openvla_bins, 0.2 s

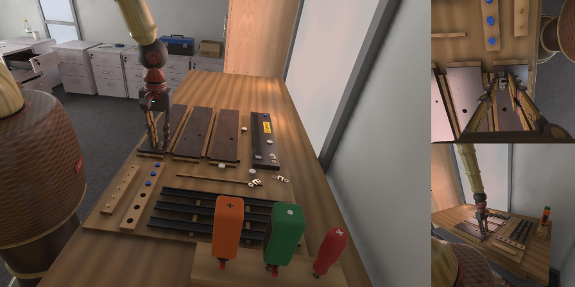R -187 -12 776, -6 83 56, -99 -11 5, 27. Base. Camera 487, 6 -83 -55

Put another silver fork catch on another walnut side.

131 119 122 128 128 128 53 128 128 128
